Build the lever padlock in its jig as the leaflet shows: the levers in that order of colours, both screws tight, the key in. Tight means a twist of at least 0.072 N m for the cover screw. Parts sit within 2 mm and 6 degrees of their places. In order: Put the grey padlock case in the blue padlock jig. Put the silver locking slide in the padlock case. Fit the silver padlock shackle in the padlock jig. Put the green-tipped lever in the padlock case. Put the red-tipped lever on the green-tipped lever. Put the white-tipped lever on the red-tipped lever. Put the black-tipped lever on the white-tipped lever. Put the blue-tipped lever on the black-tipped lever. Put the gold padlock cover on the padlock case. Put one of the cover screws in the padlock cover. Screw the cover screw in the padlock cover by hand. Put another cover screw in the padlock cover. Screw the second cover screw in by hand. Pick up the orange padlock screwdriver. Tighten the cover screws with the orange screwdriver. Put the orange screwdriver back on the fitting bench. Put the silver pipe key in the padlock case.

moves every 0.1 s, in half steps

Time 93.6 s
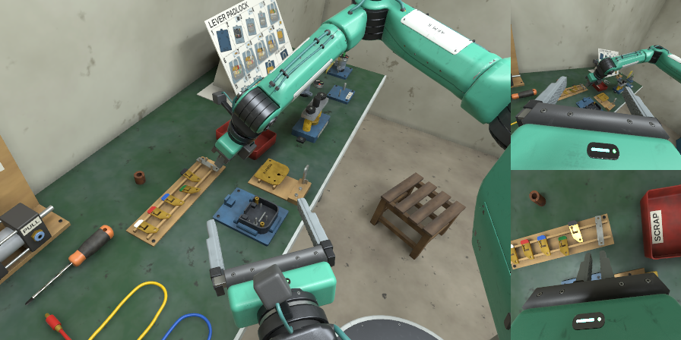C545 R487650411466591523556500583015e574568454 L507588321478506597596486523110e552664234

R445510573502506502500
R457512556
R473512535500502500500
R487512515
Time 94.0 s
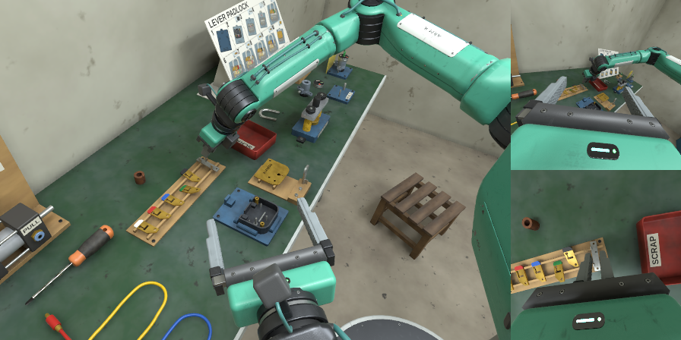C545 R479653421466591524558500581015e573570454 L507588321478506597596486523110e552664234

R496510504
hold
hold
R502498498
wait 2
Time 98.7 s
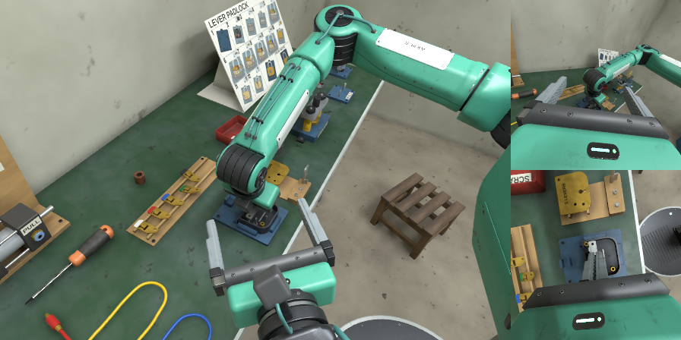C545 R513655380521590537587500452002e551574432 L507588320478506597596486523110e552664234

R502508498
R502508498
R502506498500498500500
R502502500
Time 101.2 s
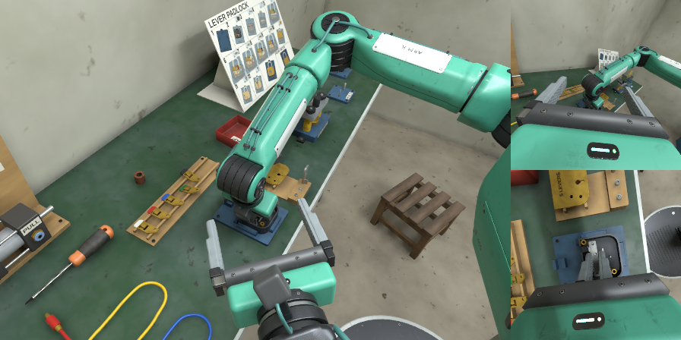C545 R513661380520590537588500452012e550577431 L507588320478506597596486523110e553664234

hold
hold
R502478500
R502456504500498500500
R504436524496490500500
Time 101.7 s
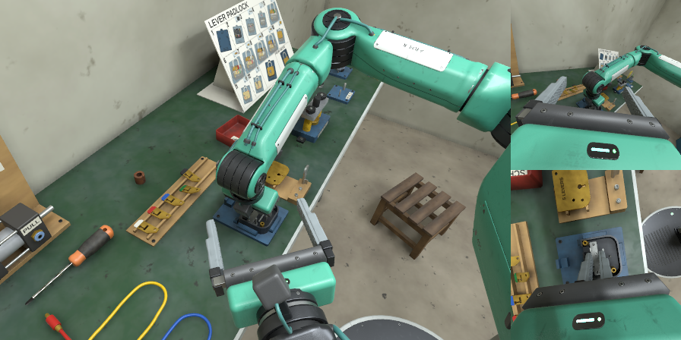C545 R513657380520590538588500453012e550574432 L506588320478506597596486523110e553664234

R506430548492478499500
R509446577488464499500
R511470597486454499511e582478579
R512484609486450501500e594486582
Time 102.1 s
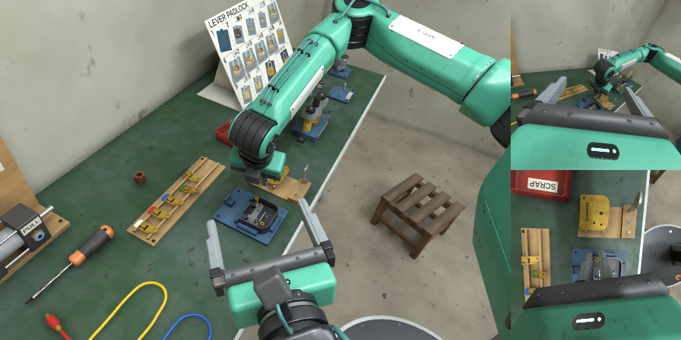C545 R514647395512593534597497475016e563568445 L507588320478506597596486523110e553664234

R512486607488450501520e597496575
R514490605490448501500e598498565
R512492605492448503511
R512492605494448503500
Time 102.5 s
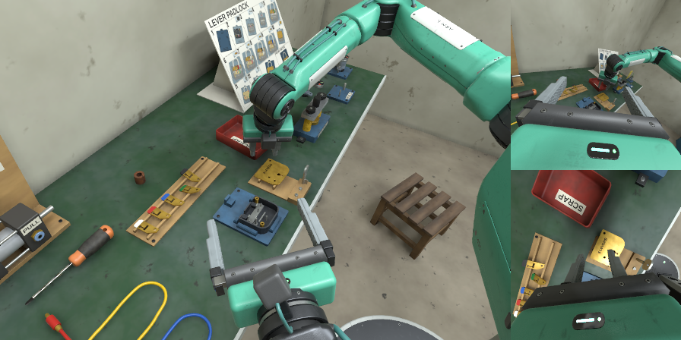C545 R516645417499596528599498512047e585567461 L507588321478506597596486523110e553664234

R514494605496448502512
R512496607498446504500
R512500605499446506508
R512502605501448506500e593516524
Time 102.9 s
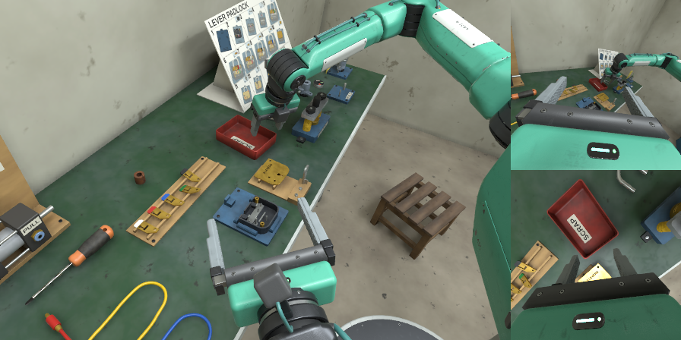C545 R518644440486596523587501549067e607571469 L507588321478506597596486523110e552664234

R512504605503448506500e584510516
R512504605505446508500
R512508603507446509500
R512510607509448509500
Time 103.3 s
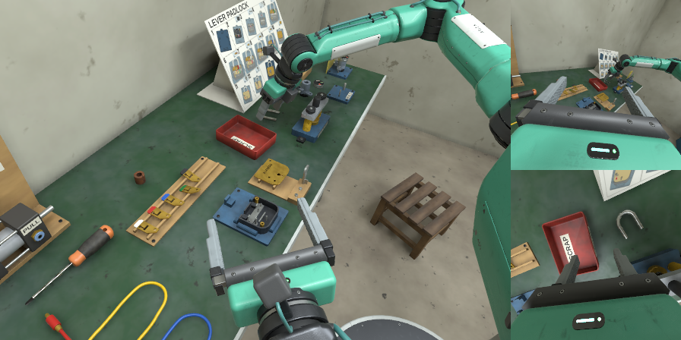C545 R520646463473595518563504578067e625575472 L507588321478506597596486523110e553664234

R512514603509450509500
R511526595509452509500
R509540579509460509500
R507546552509474505500
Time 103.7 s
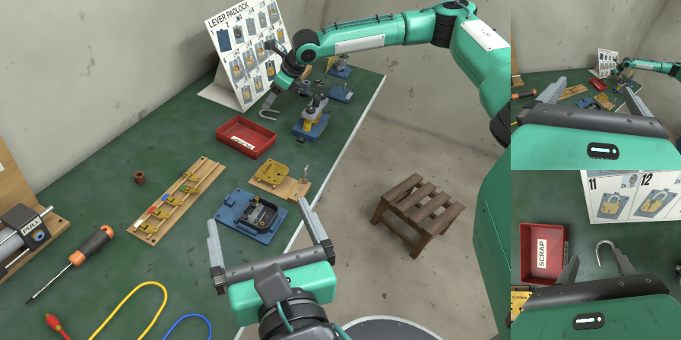C545 R522652483461591512534502594067e633578473 L507588321478506597596486523110e553664234

R504544522504488504500
R502532502
R504518498
R502504496
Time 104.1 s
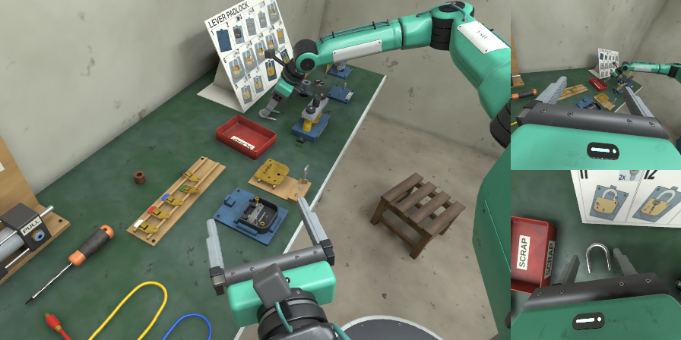C545 R522659487459591512529501596067e633580473 L507588321478506597596486523110e553664234

hold
hold
hold
hold
hold
R500496498
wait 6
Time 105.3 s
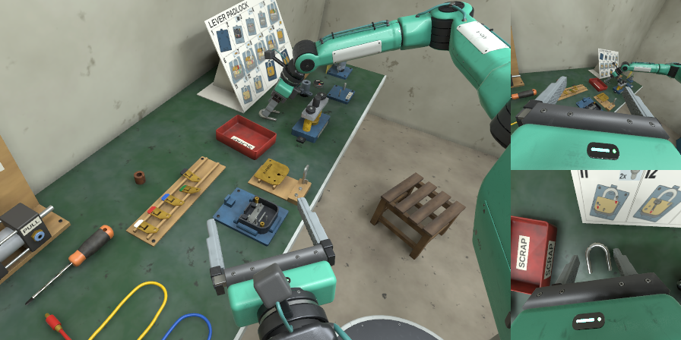C545 R522660486459591512529501596067e633580473 L507588321478506597596486523110e553664234

R502510498502500500500
R502522500e484498499
R502524500e484498499
R500516500e486498501
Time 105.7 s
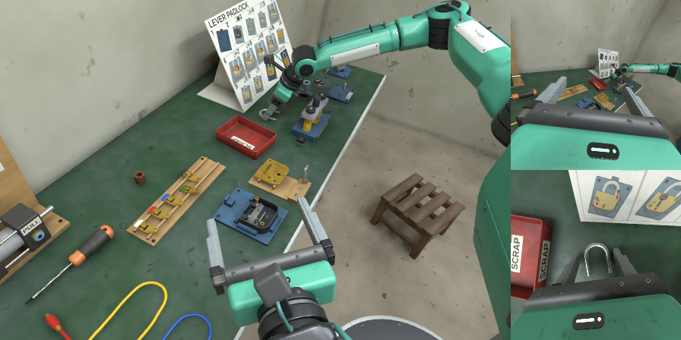C545 R522664487459591512529500596067e631579473 L507588321478506597596486523110e553664234

R502508498
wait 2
R502496498500500500460
R502496498500500500460
R502496500500500500460
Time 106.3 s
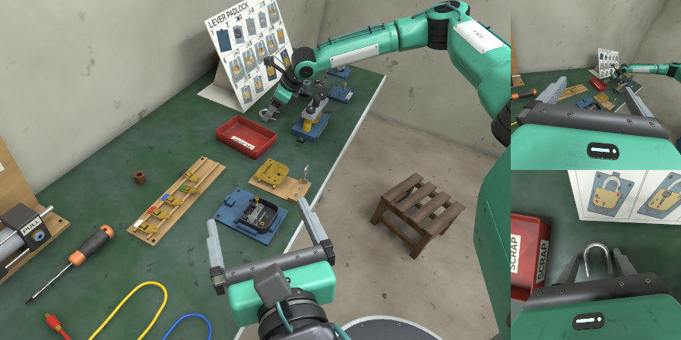C545 R522665487460591512529500596067e630579473 L507588321478506597596486523110e553664234

hold
R502498498
R502498498502500500460
R502498498502500500490
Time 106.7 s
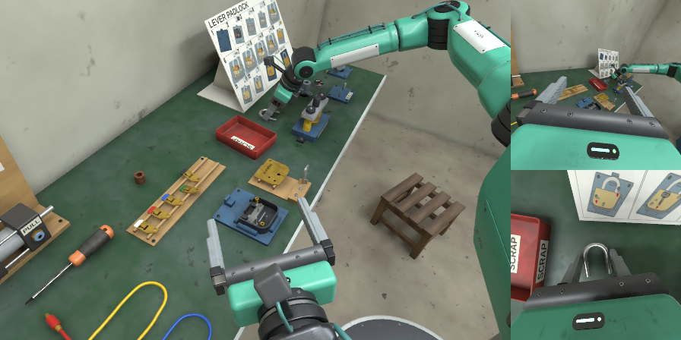C545 R522664487460591513529499596053e631579473 L507588321478506597596486523110e553664234

R502498498500500500490
R502498498500500500490
hold
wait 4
R500482498
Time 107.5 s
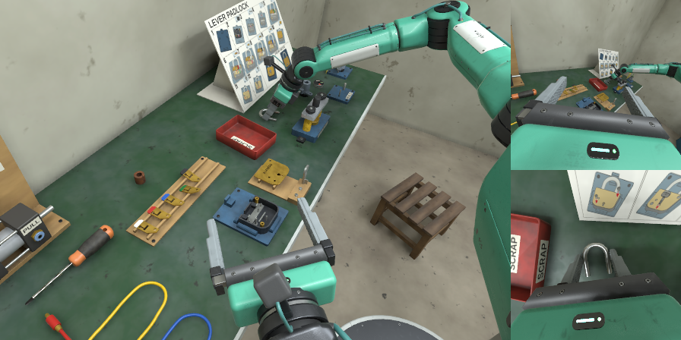C545 R522664487460591512529500596053e631579473 L507588321478506597596486523110e553664234

R500462498
R500436498
R502424496
R502432496
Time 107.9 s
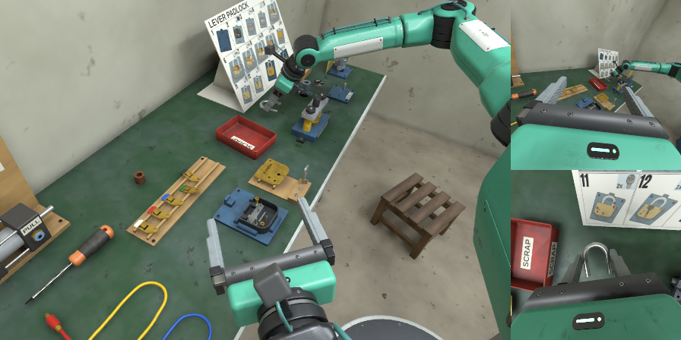C545 R522654487460591513529499596053e634578473 L507588321478506597596486523110e553664234

R500450498
R500470498
R500482498
hold
